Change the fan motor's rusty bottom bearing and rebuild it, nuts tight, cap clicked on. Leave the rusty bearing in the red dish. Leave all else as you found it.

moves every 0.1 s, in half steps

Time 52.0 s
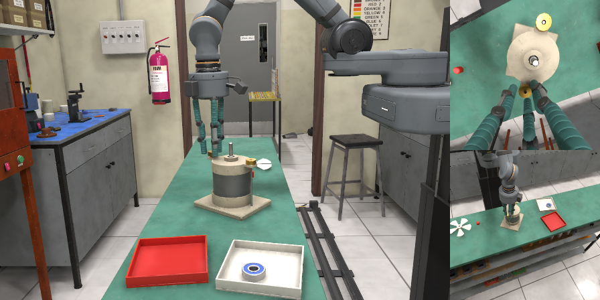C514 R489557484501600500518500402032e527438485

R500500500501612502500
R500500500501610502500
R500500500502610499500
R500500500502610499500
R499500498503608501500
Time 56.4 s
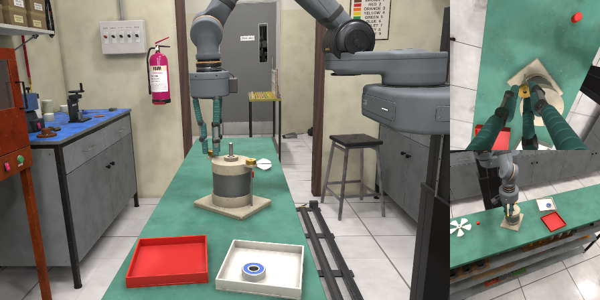C514 R489556484500600500558500581024e529439487

hold
hold
hold
R501490502
R499480503500504500500
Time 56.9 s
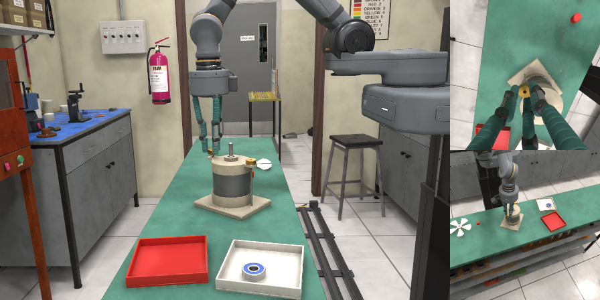C514 R489555484500600500559500581024e530439488

R490478509500516500500
R481482514500534500500
R468492525500560500500
R456502535502582499500
R450516541502596499500
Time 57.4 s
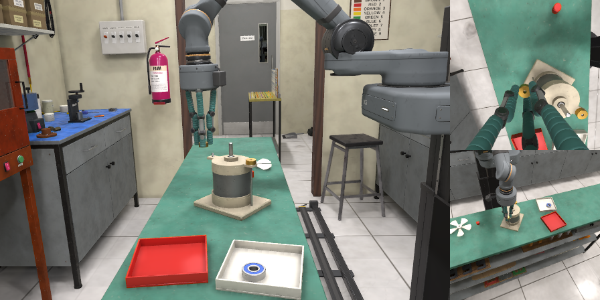C514 R481552490501600500591499542024e527440490

R448528541501602502500
R454542540501604502500
R461550535503606501500
R467560527503606503500
R473564521503604503500
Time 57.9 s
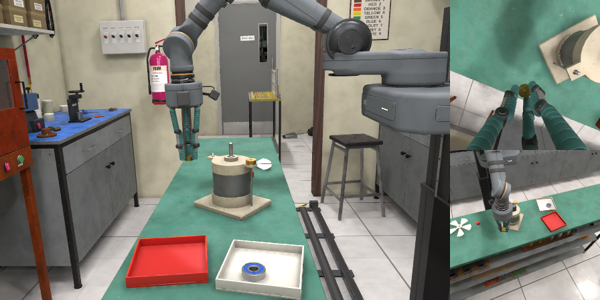C514 R471566500501600500586499448024e516452494

R480568517503606501500
R485570511501606502500
R490570507501606504500
R494566506503604503500
R496554501503596501500
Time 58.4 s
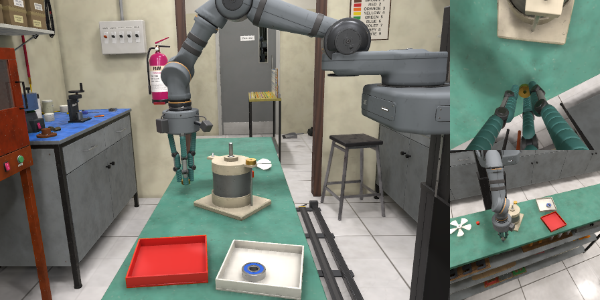C514 R468584503501600500506500400024e507466495

R500542500500584500500
R500526500501562502500
R500516500501536502500
R500506500500516500500
hold
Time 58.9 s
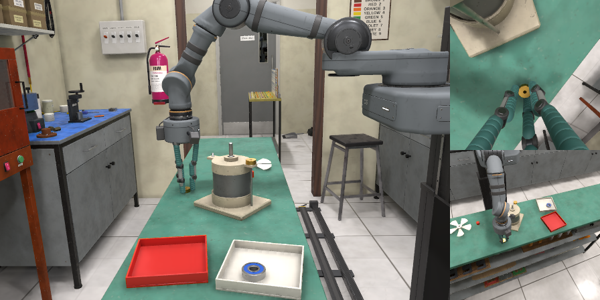C514 R467589502500600500466500406024e505470495

hold
R500502500
R500502500500500500512
R500500500
hold
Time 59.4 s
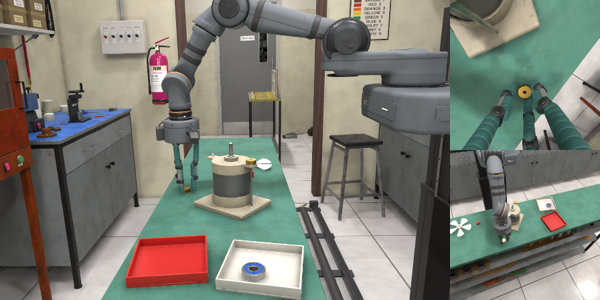C514 R467589503500600500465500406036e505470495

hold
hold
hold
R500482500
R501460497500502500500
R505432494500516500503
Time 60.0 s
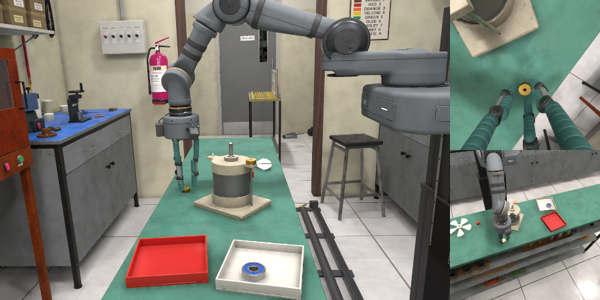C514 R467585502500600500465500406036e506467495

R512414490502532499500e531434492
R522406483502556499500
R534408475499576498500
R541412464499588498500
R549420455499594498500
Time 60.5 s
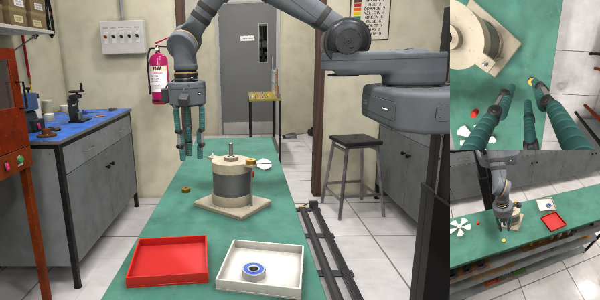C514 R474561497499600500421499439039e517447490

R558428450501596497500
R565434446501596497500
R570444442501596497500
R573454439499598498500
R578466434499598498500
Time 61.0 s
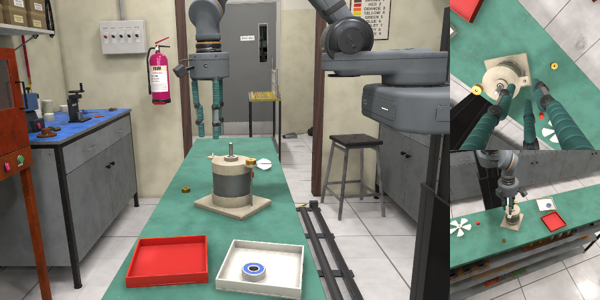C514 R491544482499600500402499522039e535430478

R580478433501598497500
R576494436501598497500
R567512441499594498500
R555530453499588498500
R540542467501576497500
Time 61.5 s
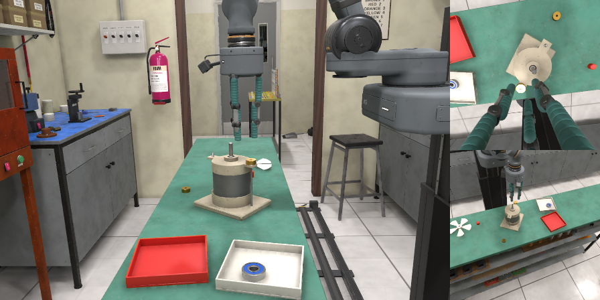C514 R510544467499600500454499589039e547424465

R523546480499554498500
R512540490499532498500
R504524499500516500500
hold
R502500499500500500500
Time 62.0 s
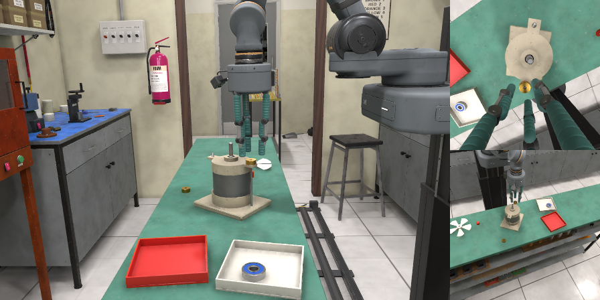C514 R513553464500600500482500598039e541427463

hold
R500502500
R498512501e491508490
R497522499e482514489
R499524498e481516491
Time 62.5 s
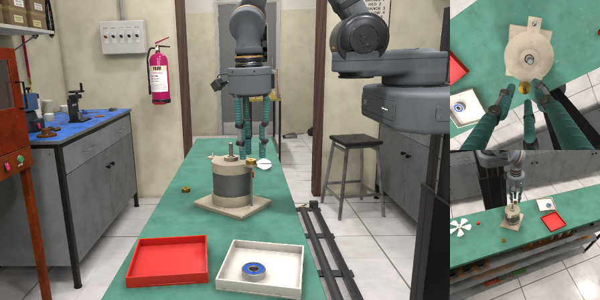C514 R513555464500600500481500598039e539428461

R500520500
R500512500
hold
hold
R500498500500500500478
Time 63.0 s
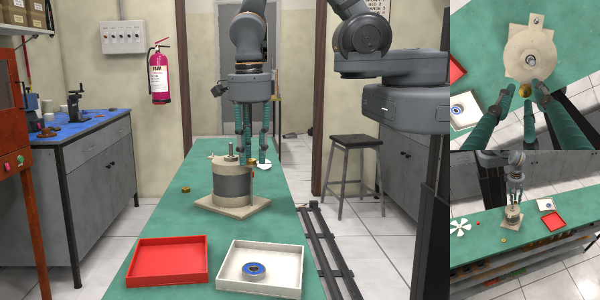C514 R513558464500600500481500598039e537430461

hold
hold
hold
hold
hold
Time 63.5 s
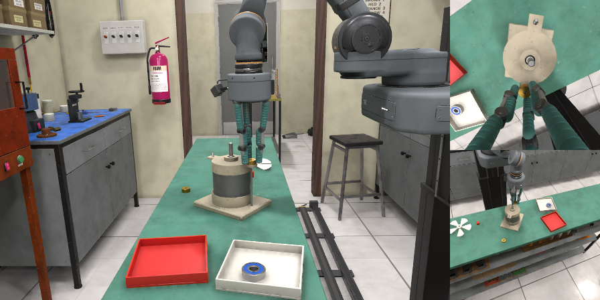C514 R513558464500600500482500598024e537430461

hold
hold
R501500497500500500490
hold
hold
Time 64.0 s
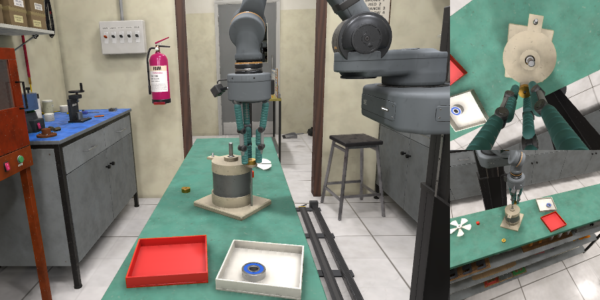C514 R513558464500600500482500598023e537430461

hold
hold
R501500497500466500500
R501500497500432500500
R501500497500406500500
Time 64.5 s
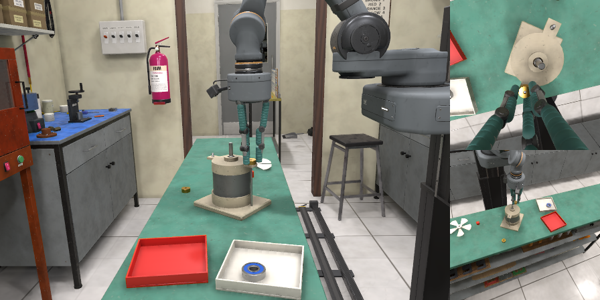C514 R513558464500600500451500587023e537430461

R501500497500394500500
R502500499499388498500
R502500499497388499500
R502500499497388499500
R502500499499386498500
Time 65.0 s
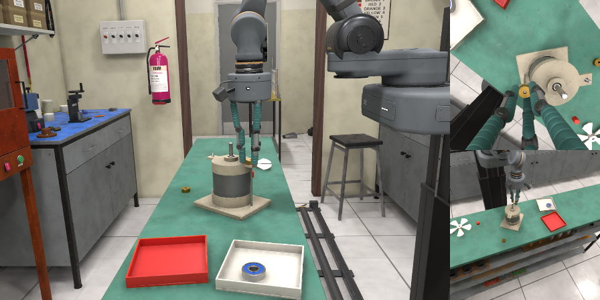C514 R513558464500600501400499502023e536429463

R502500499499386498500
R502500499499388498500
R501500502499388498500
R501500502499388498500
R501500502499388498500
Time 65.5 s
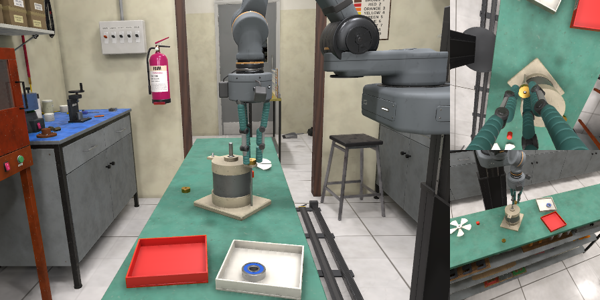C514 R513558464499600500448500414023e536429466

R501500502499388496500
R501500502499388496500
R501500502499388498500
R501500502499388498500
R501500502499388498500
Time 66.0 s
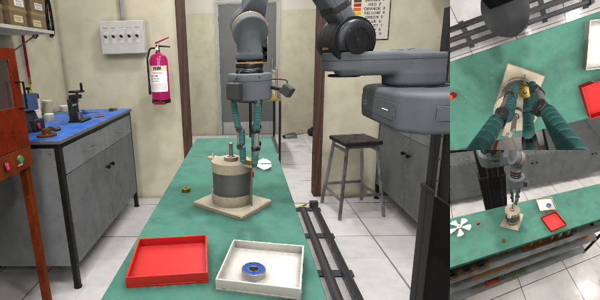C514 R513558464500600500548500412023e536430468

R501500502499386498500
R501500502499388498500
R499500503499388498500
R499500503499388498500
R499500503499388498500
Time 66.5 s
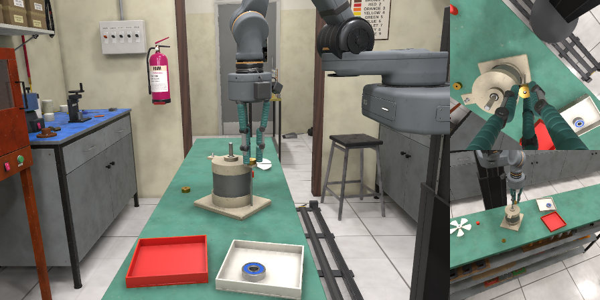C514 R513558464499600500600501496023e537430471

R501500502499386498500
R501500502499386498500
R501500502499390498500
R501500502499402498500
R501500502499420498510
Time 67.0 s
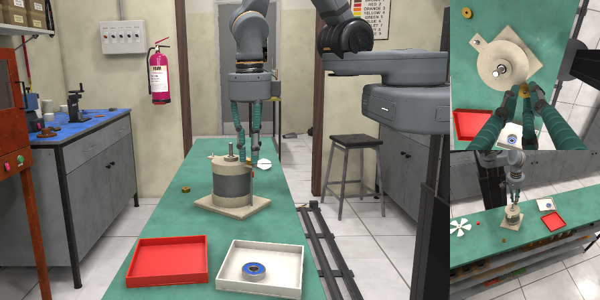C514 R513557464499600500559500581023e538431473

R501500502501458497509
R501500502501498497500
R497500499500540500500
R497500499501570502500
R500500500501594502500
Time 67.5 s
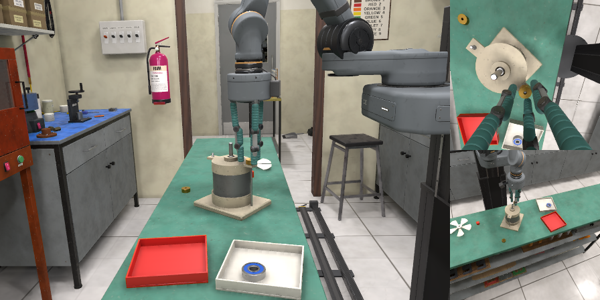C514 R513558464500600500576500565032e538431472

R502500499500606500500
R499500498500612500500
R500500500502614499500
R500500500502612499500
R500500500501614502500
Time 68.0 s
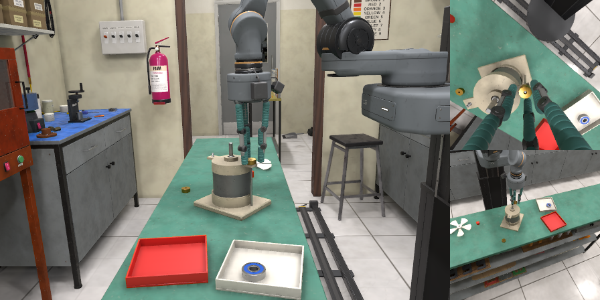C514 R513558464500600500595500468032e537430471

R500500500501614502500
R500500500500614500500
R499500498500612500500
R499500498502612499500
R500500500502614499500
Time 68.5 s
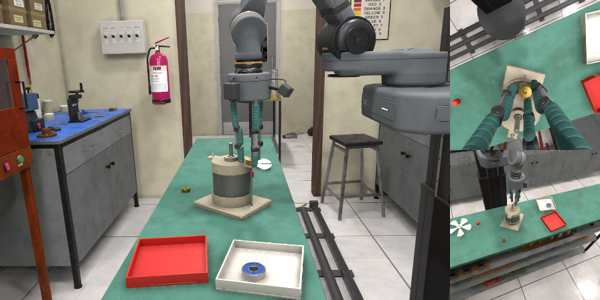C514 R513558464501600500519500402032e536430469

R500500500503612501500
R500500500501612502500
R502500499500612500500
R500500500502614499500
R500500500502612499500
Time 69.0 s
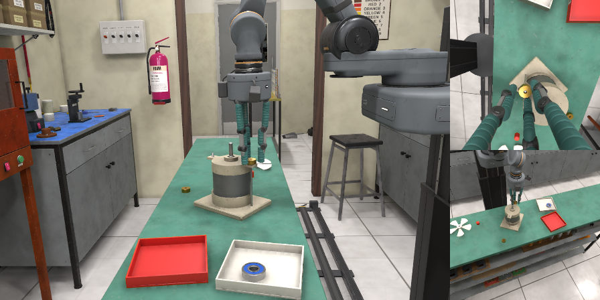C514 R513558464501600500424500434032e536429466

R499500498503612501500
R500500500503612501500
R500500500503612501500
R500500500500612500500
R500500500500612500500
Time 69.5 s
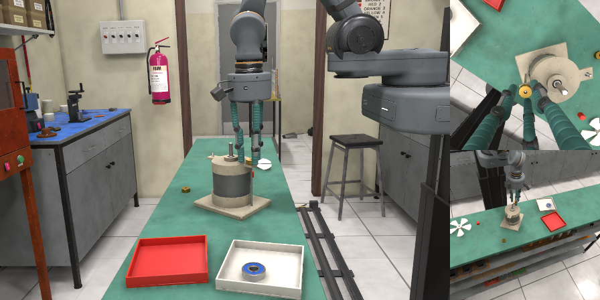C514 R513558464500600500405500532032e536429464

R500500500502612499500
R500500500502614499500
R499500498503610501500
R499500498503600501500e512506477
R499500498502582499500e515508474
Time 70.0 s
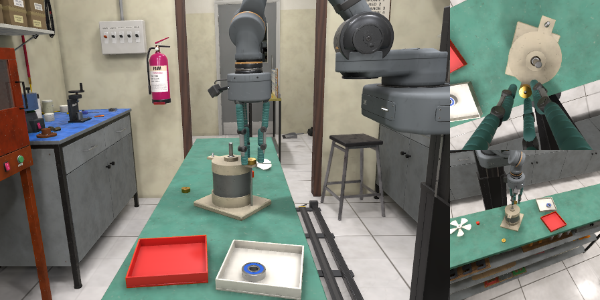C514 R513558464500600500474500597032e538430460

R502500499502548499500
R501500502502518499500
hold
R499500503500500500488
hold
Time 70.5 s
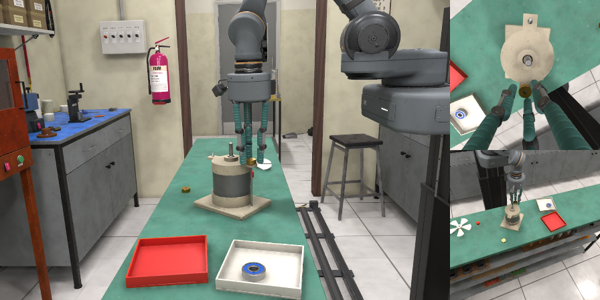C514 R513558464500600500489500599031e539431459

hold
hold
hold
hold
R499500498500498500495
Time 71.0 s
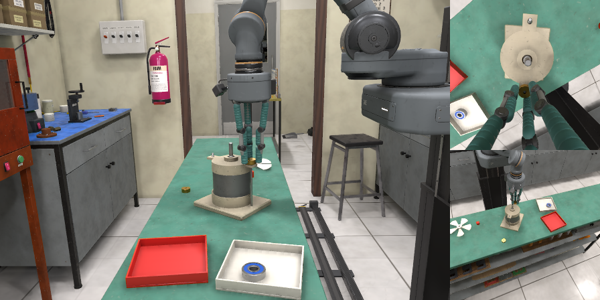C514 R513558464500600500489500599024e539431459

hold
hold
R499500496498468501500e505502494
R499500496498434501500
R501500496500408500500
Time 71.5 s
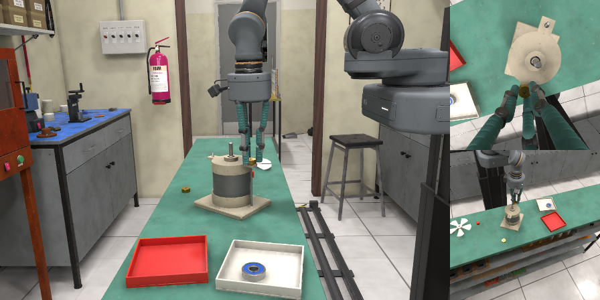C514 R513558464500600501458500591024e539431458

R499500498498394501500
R501500497497388499500
R501500497497386499500
R501500497497386499500
R501500497497386499500
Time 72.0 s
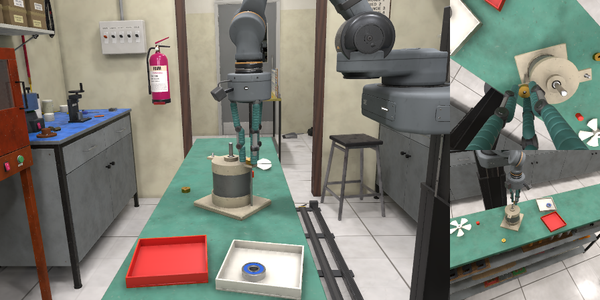C514 R513558464500600501400500510024e538430460

R501500497497388499500
R501500497499388498500
R502500499499388498500
R502500499499388498500
R502500499499388498500
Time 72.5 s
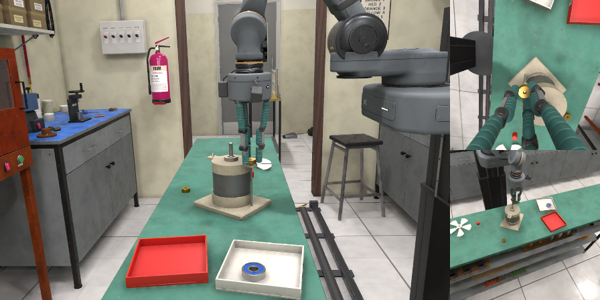C514 R513558464499600501441500419024e537429462

R502500499499388498500
R502500499499386498500
R500500500499388498500
R501500502499388498500
R501500502499386498500
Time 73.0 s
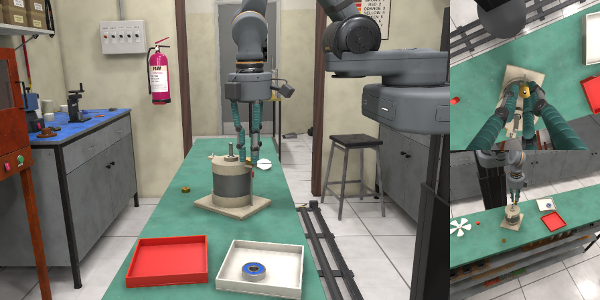C514 R513557464499600500540500409024e536429465

R501500502499386498500
R501500502499388498500
R501500502499388498500
R501500502499388498500
R501500502499386498500
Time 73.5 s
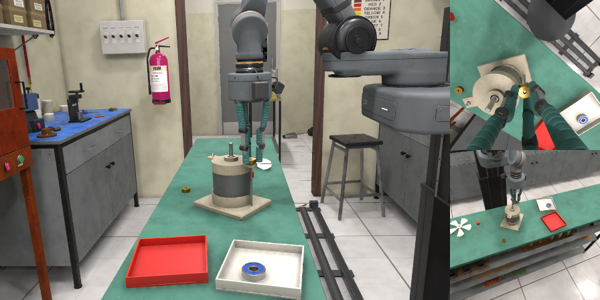C514 R513557464500600500599500489024e536429468

R501500502500388500500
R501500502500386500500
R499500503500390500500
R499500503500402500500
R501500502500420500510
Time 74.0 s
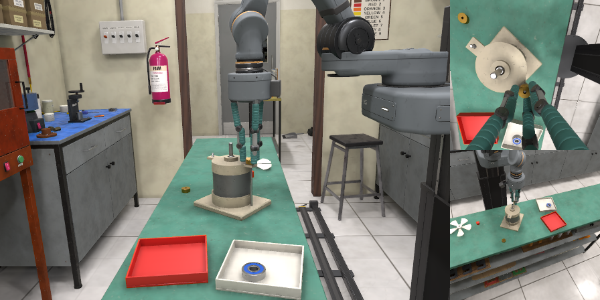C514 R513557464500600500565500576024e537430470

R500500500500460500508
R500500500500500500500
R498500501500540500500
R498500501500570500500
R500500500500592500500
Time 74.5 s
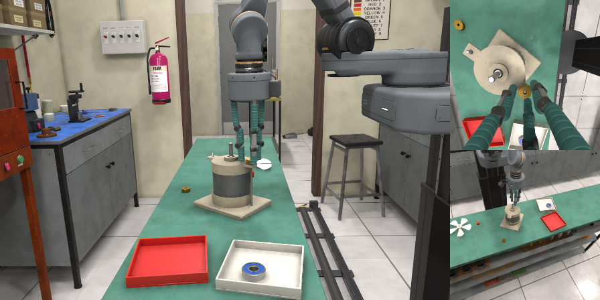C514 R513557464500600500581500558032e537430470

R500500500502606499500
R499498498502612499500
R499500498503614501500
R500500500501614502500
R500500500500614500500
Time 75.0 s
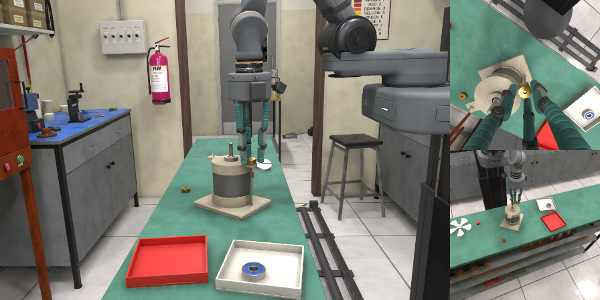C514 R513557464500600500591500459032e536429468

R500500500500614500500
R500500500502612499500
R500500500502612499500
R499500498503612501500
R500500500501612502500
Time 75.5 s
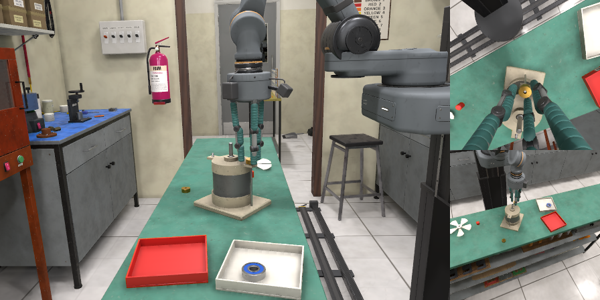C514 R513557464500600500511500401032e536429465

R500500500501612502500
R500500500500612500500
R499500498502612499500
R499500498502612499500
R500500500502614499500
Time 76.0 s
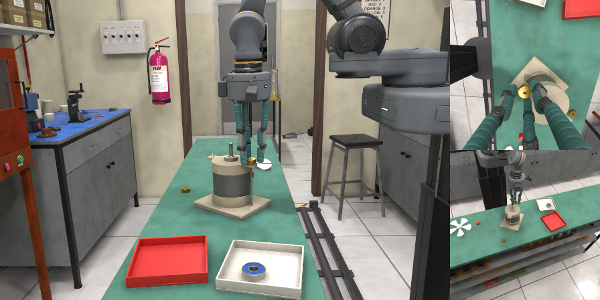C514 R513557464500600500420500441032e536429463

R502500499500614500500
R500500500503612501500
R500500500503612501500
R499500498502612499500
R500500500502614499500
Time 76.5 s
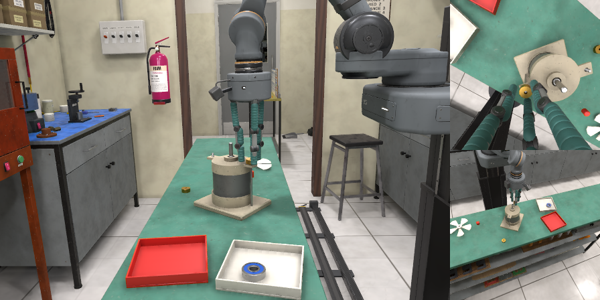C514 R513557464500600500408500540032e537430460

R500500500502612499500
R500500500503612501500
R500500500503610501500
R500500500500600500500
R500500500500584500500e511506488
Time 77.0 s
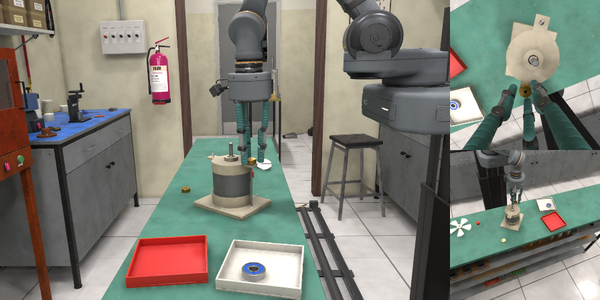C514 R513557464500600500482501598032e539431458

R500500500502550499500
R499500498502518499500
hold
R499500503500498500488
hold
